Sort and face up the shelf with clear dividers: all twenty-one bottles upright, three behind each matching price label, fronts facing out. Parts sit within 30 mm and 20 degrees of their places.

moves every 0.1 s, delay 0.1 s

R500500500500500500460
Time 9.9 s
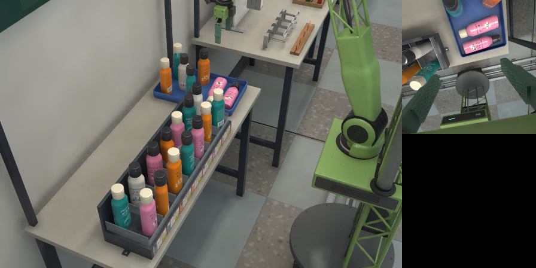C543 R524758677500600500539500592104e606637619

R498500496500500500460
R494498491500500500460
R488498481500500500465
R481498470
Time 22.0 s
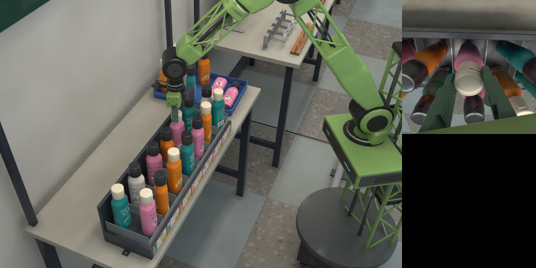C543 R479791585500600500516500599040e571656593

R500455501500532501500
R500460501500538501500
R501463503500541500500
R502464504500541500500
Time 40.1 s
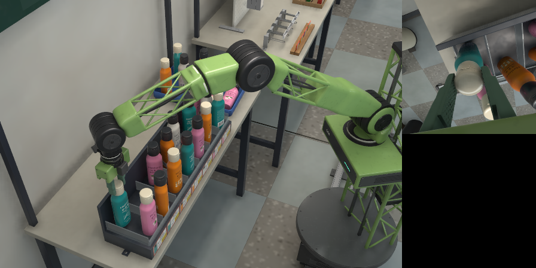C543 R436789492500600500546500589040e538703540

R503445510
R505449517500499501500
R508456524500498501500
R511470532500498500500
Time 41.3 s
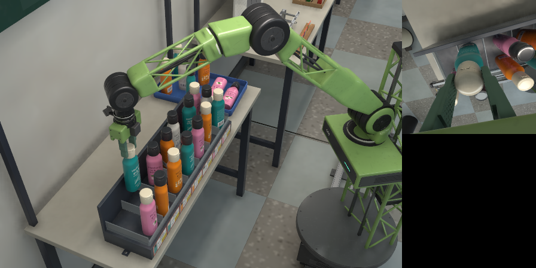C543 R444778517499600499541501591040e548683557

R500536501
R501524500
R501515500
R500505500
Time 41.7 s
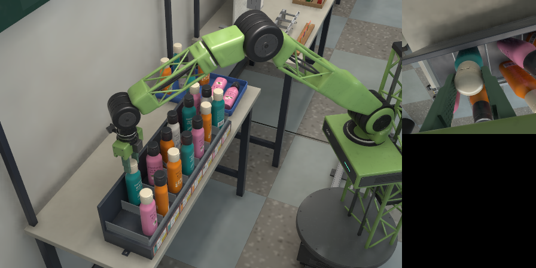C543 R444795518500600499541500591040e544688556

hold
hold
R500500500500500501519
hold
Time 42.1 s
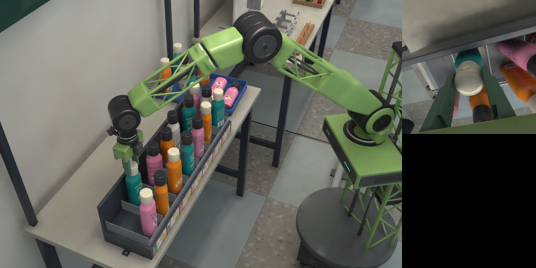C543 R444796518500600499541501591040e544688555

hold
hold
hold
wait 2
R500493500
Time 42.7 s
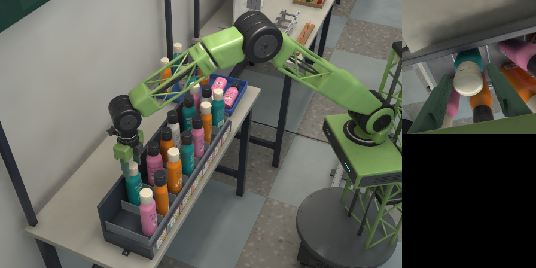C543 R444796518499600499541501591059e544688555

R500486500
R501477501
R503474502500499500500
R511478510
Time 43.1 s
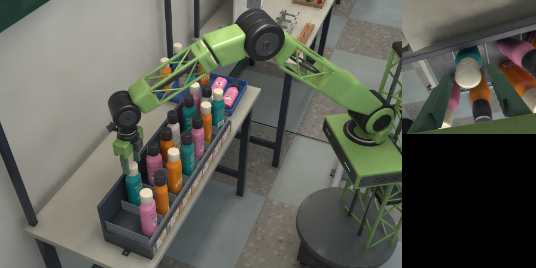C543 R444789518499600499540501591059e547684557

R521485518500499500500
R530492526500498500500
R536497531501498499500
R538500534501498499500
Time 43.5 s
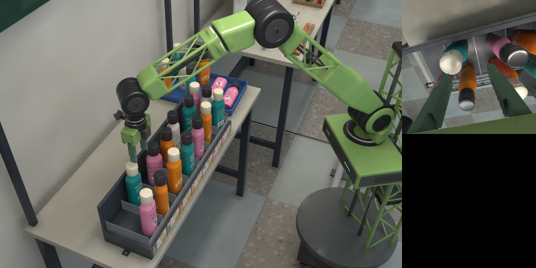C543 R454784527499600499538501592059e556673563

R539500533500498500500
R540499533500498500500
R539499533500498499500
R537500532500498499500
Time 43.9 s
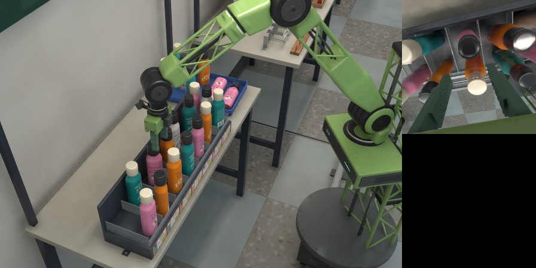C543 R471784541499600500535501593059e568661572

R536500531500498500500
R532499527
R525499521501499499500
R516500514
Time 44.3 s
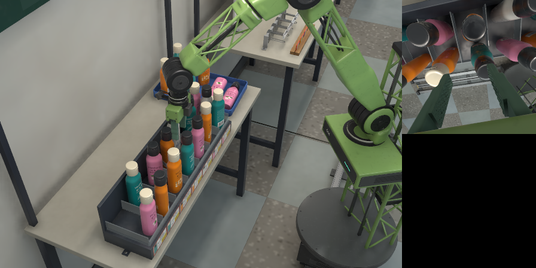C543 R484784553499600499533501594059e576654578

R510501509
R505500504500500500500
hold
hold
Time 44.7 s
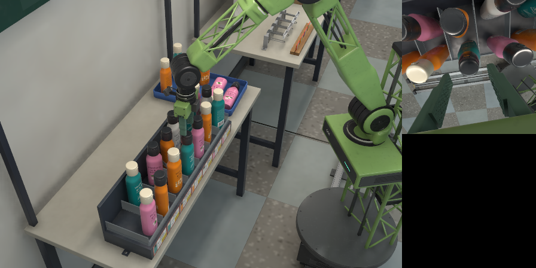C543 R489784557500600500533500595059e580652580

hold
hold
R500507500
R500514500
R499523500
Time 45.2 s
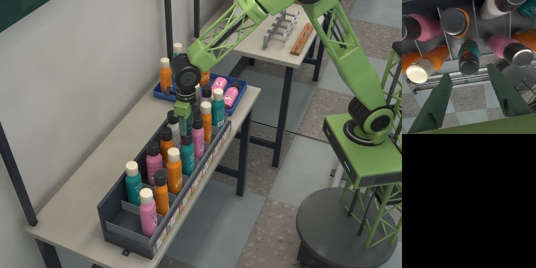C543 R489786557500600500533500595059e578653579

R500526501
R500523501
R500514500
R501506500
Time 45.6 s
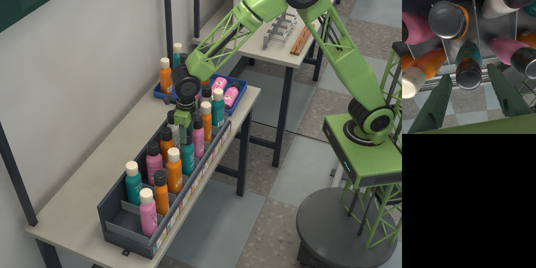C543 R489795557500600500533500594059e573656578

hold
R500500500
R500500499500500500472
R500500500
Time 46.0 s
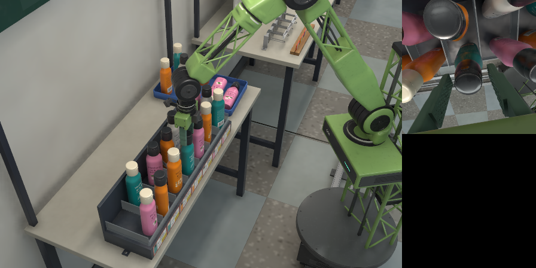C543 R489796557500600500533500595059e573656578

hold
hold
hold
hold
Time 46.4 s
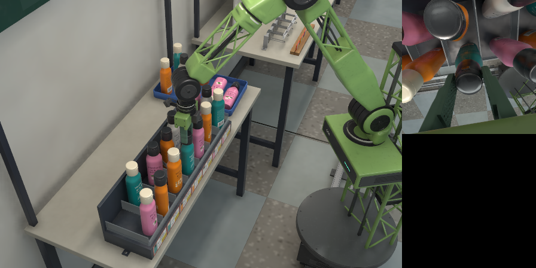C543 R489796557500600500533500594040e573656578

hold
hold
R500492500
R500483500
R500468499
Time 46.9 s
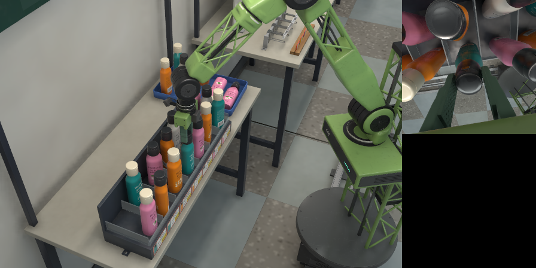C543 R489793557500600500533500594040e575655579

R499454499
R499446498
R497444497
R496446494
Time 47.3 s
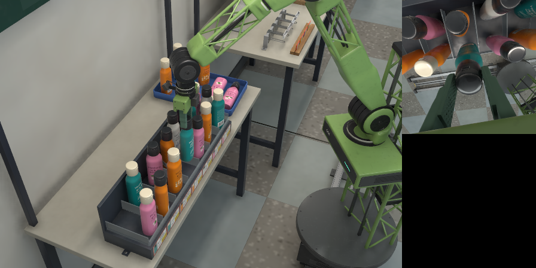C543 R489772556500600500533500595040e584649581

R495445492500501500500
R493446489
R490449486
R486458480500501501500
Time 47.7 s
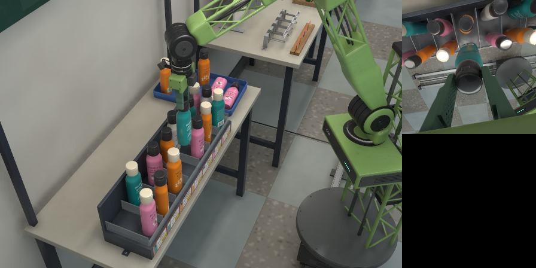C543 R486751553501600500534500594040e590646581

R482469473
R477484465500501500500
R473495460499501500500
R471500455499501500500
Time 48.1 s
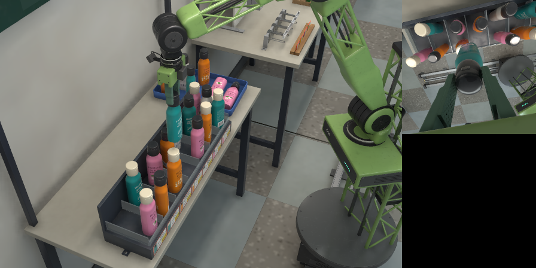C543 R477740538500600500535500594040e583651573

R470500454
R470500454500501501500
R469500454
R470499454500501500500
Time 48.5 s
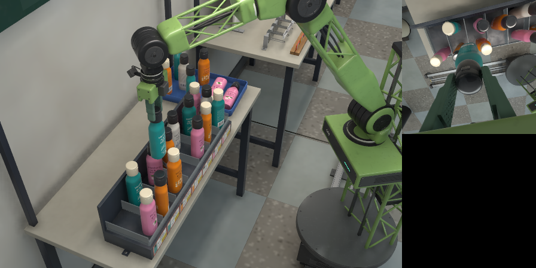C543 R465741520500600500536500593040e573659565

R469500454500501500500
R470503454
R472508456500501501500
R476520463
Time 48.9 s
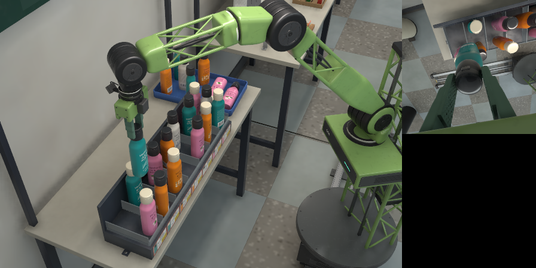C543 R451742498500600500538500593040e555679548

R481533473499501500500
R490544485499501500500
R497551495500501500500
R501553500500501500500
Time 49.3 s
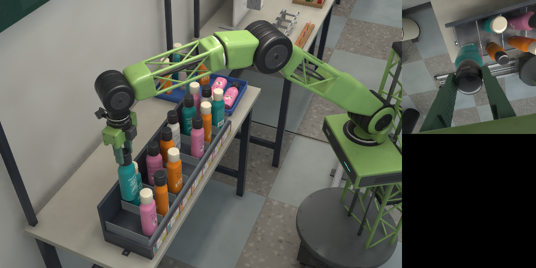C543 R446757490500600500539500592040e549688542

R501554501
R500554501
R500551501
R500545501500501500500
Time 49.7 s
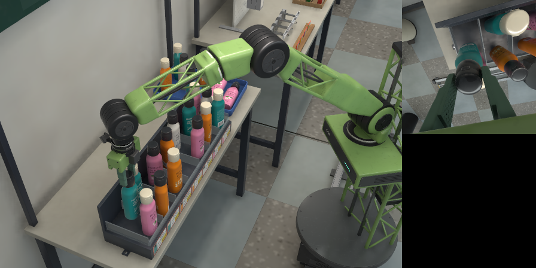C543 R446784490500600500540501592040e546693541

R501535500
R501523500
R501514500
R501506501
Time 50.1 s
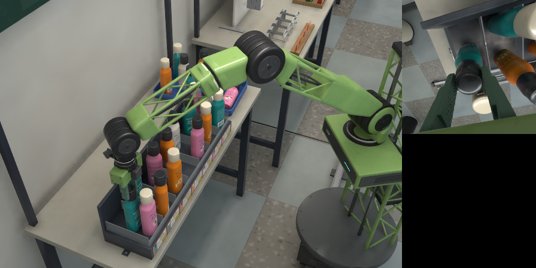C543 R446796490500600499540501591040e544696539

hold
hold
R500500500500500500519
hold
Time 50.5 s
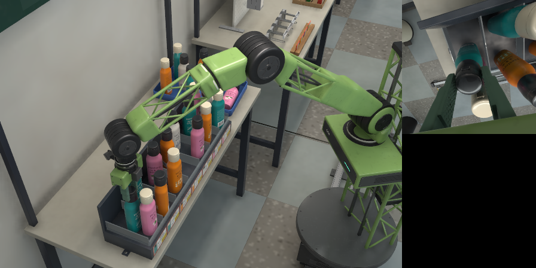C543 R446796490500600499540501591040e544696540

hold
hold
hold
hold
R500492500
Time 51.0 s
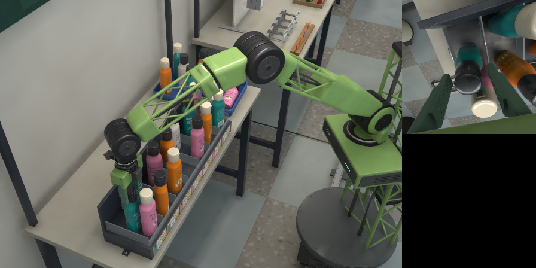C543 R446796490500600499540501591059e544696539

R500484500
R500475501
R502473503
R509478513
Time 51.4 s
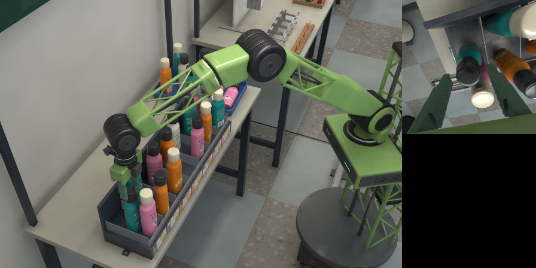C543 R446789490500600499540501591059e546693541

R518485524
R527491535
R532494541
R534496545
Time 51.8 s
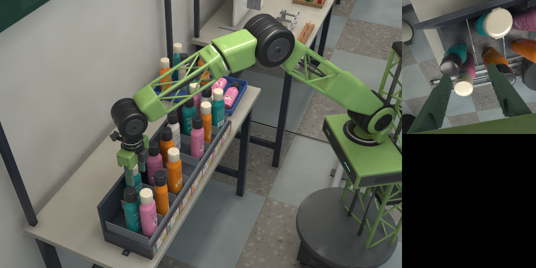C543 R453783499500600499540501591059e552683547

R533499546
R533500545
R532500544
R529501538
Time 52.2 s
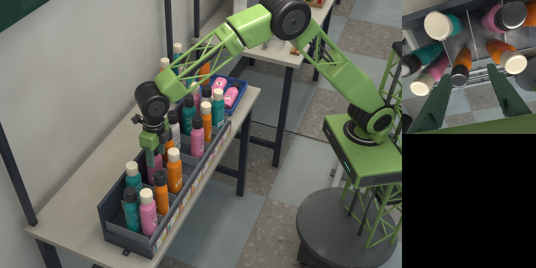C543 R469782522499600499540501591059e566665562

R524502532
R516503522
R509502513
R504503505
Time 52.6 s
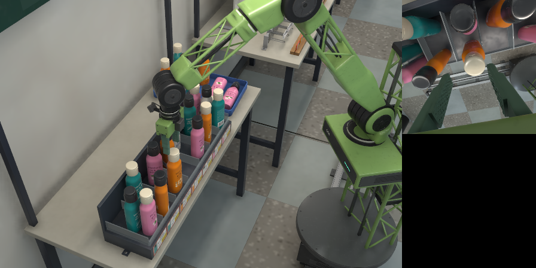C543 R478783534499600499540501591059e571660568

hold
hold
hold
R499506500
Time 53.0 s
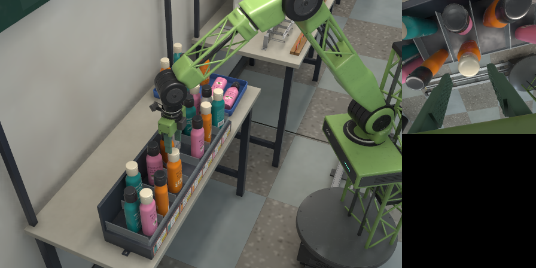C543 R479784534500600499540501591059e571659568

R499514500
R499523500
R500527500
R500522500
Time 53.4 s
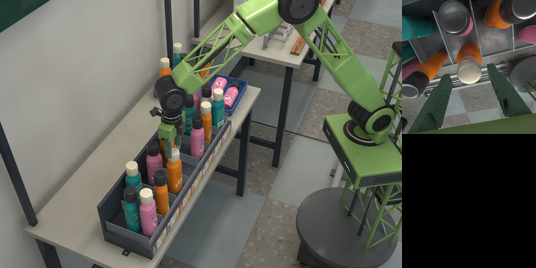C543 R478791534500600499540501591059e569661567

R500514500
hold
R500502500
R500500500501500500472
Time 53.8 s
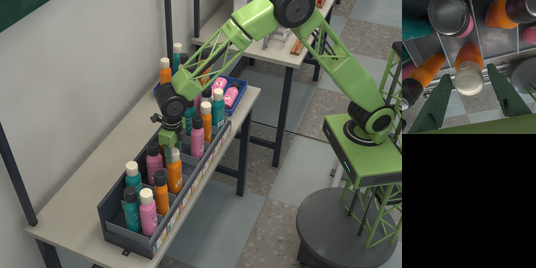C543 R478796534500600499540501591059e566664566

hold
hold
hold
hold
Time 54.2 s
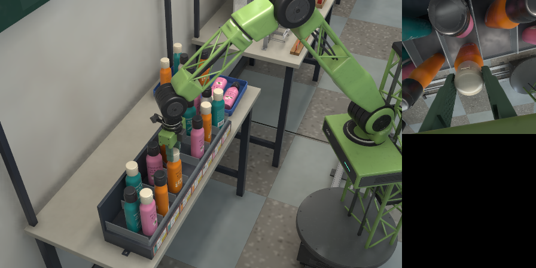C543 R478796534500600500540500591040e566664566

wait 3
R500493500
R500485500
R500473500
R500464501
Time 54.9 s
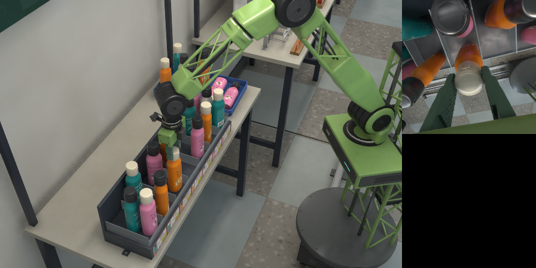C543 R478794534500600500540500591040e567663566

R502464503
R504470507
R510481518
R517489530
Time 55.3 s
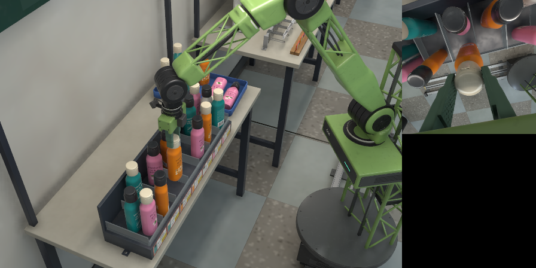C543 R479780536500600500540500591040e573658569

R520498536
R518507533
R513520523
R507530513
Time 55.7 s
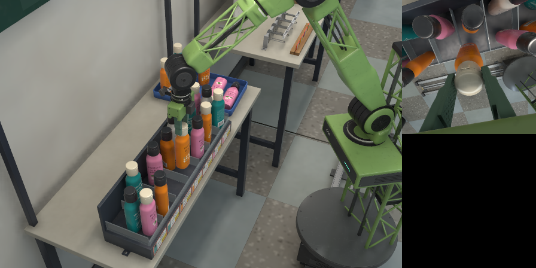C543 R487780551499600500541500591040e579652577

R502534505
R501530501
R500521499
R501513500
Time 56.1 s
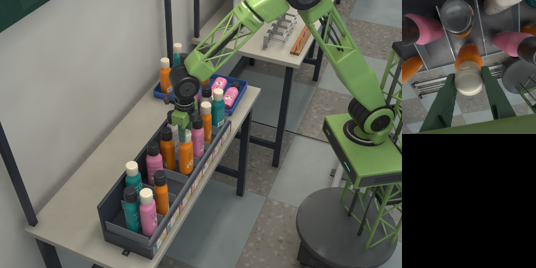C543 R488792553500600500540500591040e574655576

R501505500
hold
hold
R500500500500500500519
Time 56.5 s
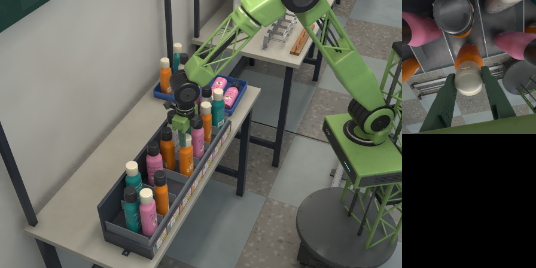C543 R488796553500600500540500591040e573657576

hold
hold
hold
hold
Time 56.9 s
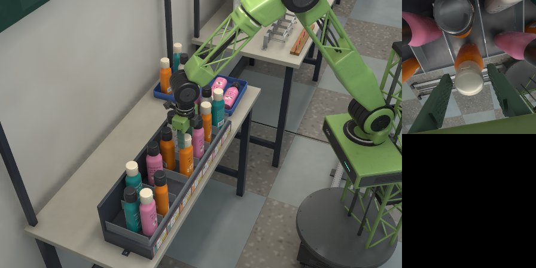C543 R488796553500600500540500591059e572657576

hold
R499494500
R498486501
R494475503
R488470507500499500500
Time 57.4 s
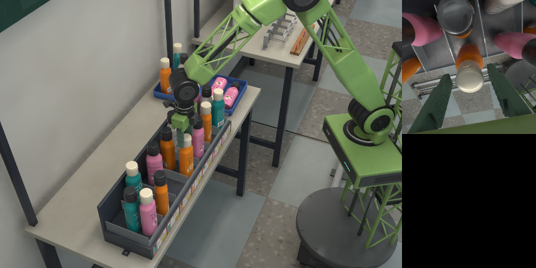C543 R488792553500600500540500591059e575655577

R479477512
R472488516500499500500
R470497516
R474499514500499500500
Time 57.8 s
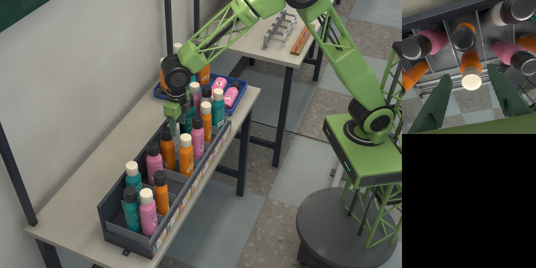C543 R480784558500600500539500592059e573656580

R480500511500499500500
R487501507
R495500503
hold
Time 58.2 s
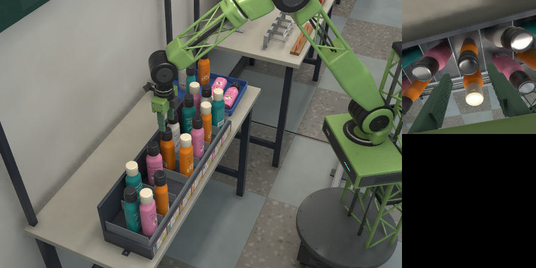C543 R471784562500600500538500592059e567660582

R500500500
hold
R500501500
R500507500
R500514500
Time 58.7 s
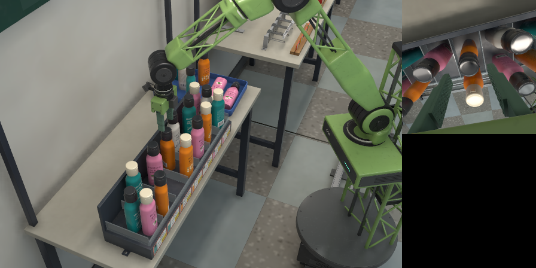C543 R470784563500600500538500592059e567660582

R500522500
R500526500
R500522500
R500514500
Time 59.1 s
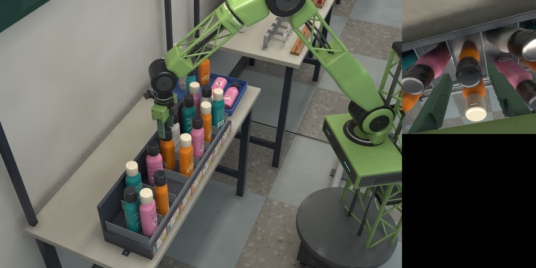C543 R470795563500600500538500592059e562664581

R500506500
hold
hold
R500500500500500500472
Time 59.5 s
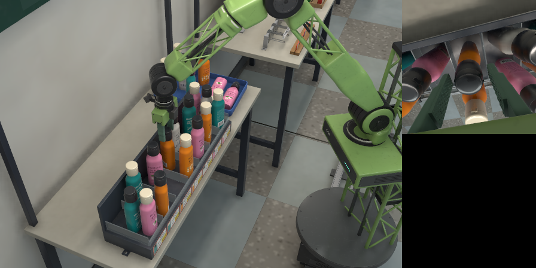C543 R470796563500600500538500592059e561664581

hold
hold
hold
hold
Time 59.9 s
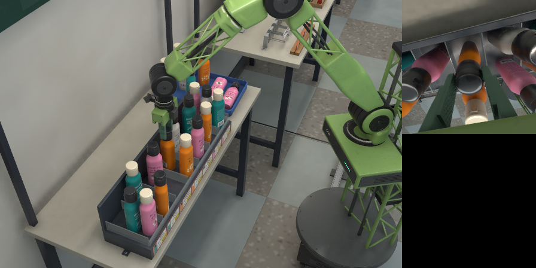C543 R470796563500600500538500592041e561664581

hold
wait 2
R500492500
R500482500
R501466500500503500500
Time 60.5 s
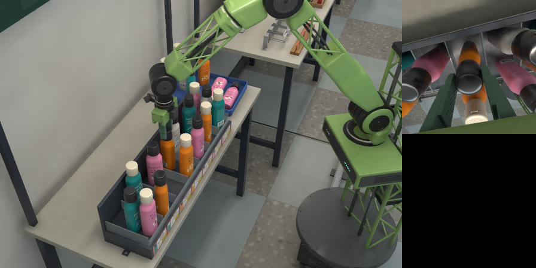C543 R470796562500600500538500592040e562664581

R500454500500507501500
R500445500500512501500
R500443499499516500500
R500444498499519500500
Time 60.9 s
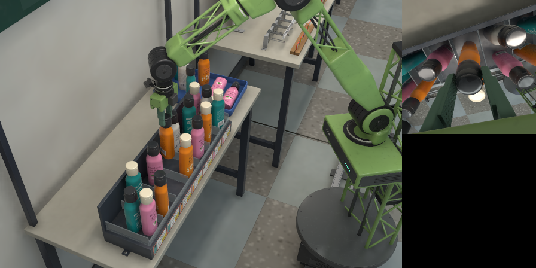C543 R471777563500600500547500588040e570658582

R501445496500520500500
R503447487501520501500
R505453475500520501500
R508467463500520500500
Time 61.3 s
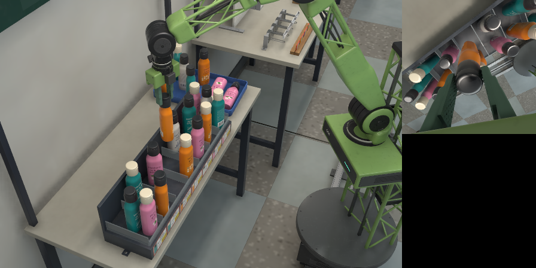C543 R471754560500600500571500571040e578652583

R510482457500519500500
R509505456500519500500
R509522461499519500500
R507538470499519500500
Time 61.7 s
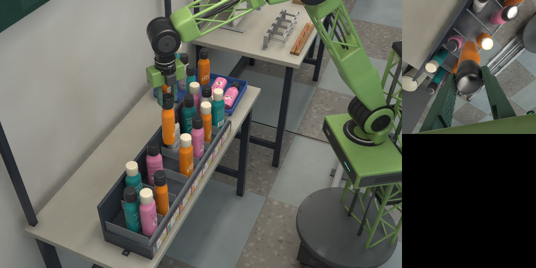C543 R475746543500600500588500547040e582651575

R505547478500519500500
R504552485500518500500
R503554490500515499500
R502554494500510499500
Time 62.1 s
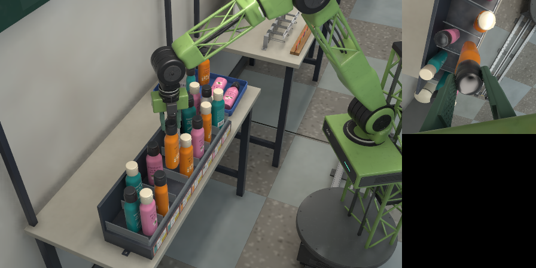C543 R478766532499600500598501520040e577655569

R501552496500505500500
R501546498
R501537499
R501525500
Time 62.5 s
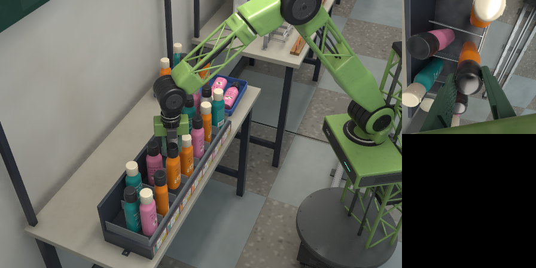C543 R478788530500600500599500511040e569662565

R500515500
R501505500
hold
hold
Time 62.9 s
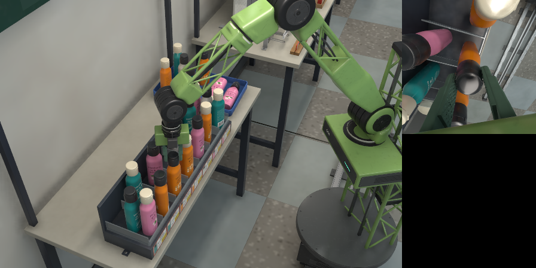C543 R478796530500600500599500511040e566665563

hold
R500500500500500500519
hold
hold
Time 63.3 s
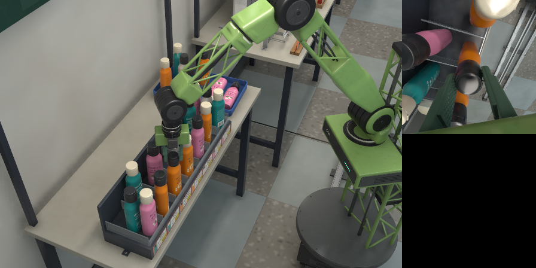C543 R478796530500600500599500511050e566665563

hold
hold
hold
R500492500
R500484501
